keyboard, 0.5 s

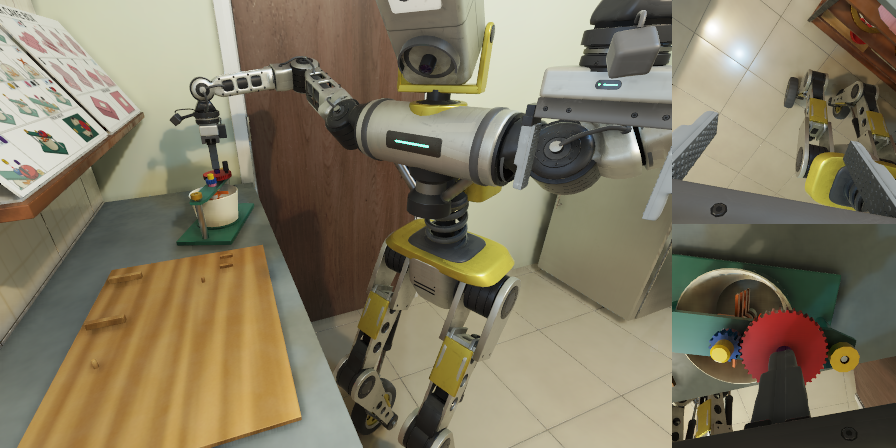R -365 269 968, -1 100 -1, -32 0 95, 0. L 259 134 338, 0 100 0, -67 0 74, 110. Base. Camera 441, -1 44 90, 100 3 0

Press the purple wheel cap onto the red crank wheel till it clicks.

R> d2 r21 w1
